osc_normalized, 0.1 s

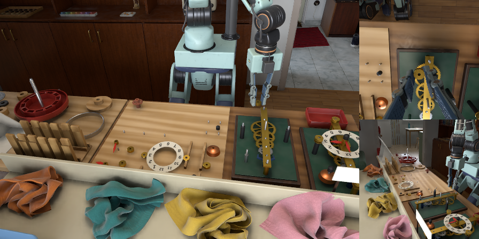R 394 265 125, 0 -1 -100, -29 96 -1, 24. Base. Camera 1243 196 681, -77 -20 -61, -21 98 -6

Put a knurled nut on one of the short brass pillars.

[-0.030, 0.047, -0.026, 0.002, 0.002, 0.209, 0.81, 0.000, 0.000, 0.000]
